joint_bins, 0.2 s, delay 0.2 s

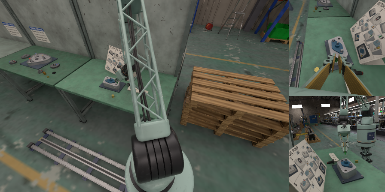R joints 56 49 122 138 36 9, 607 -610 139, 64 -24 -73, -35 -94 0, 12. Torso joints 228. Base. Camera 11 135 859, 27 -64 -72, -92 -38 0

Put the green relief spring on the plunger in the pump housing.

128 132 126 130 130 125 0 128 128 128 128
